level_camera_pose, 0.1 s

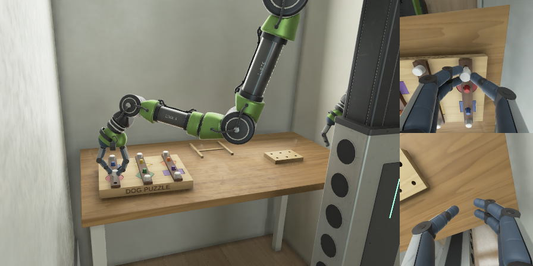R 605 459 1334, 0 100 0, 100 0 2, 27, tips 0 -22 145, 12 21 146, -12 22 146. L -275 467 1000, 0 100 1, -99 0 -16, 12, tips 0 15 144, 12 -14 147, -12 -14 147. Base. Camera 563, 1 31 95, 100 -4 0
R651615583500600500600500502027t500500500i500500500m500500500 L431617500500600501401500484012t500500500i500500500m500500500 B500500500

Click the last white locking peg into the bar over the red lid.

L431617500502600501401502484000t500484494i500514495m500514494
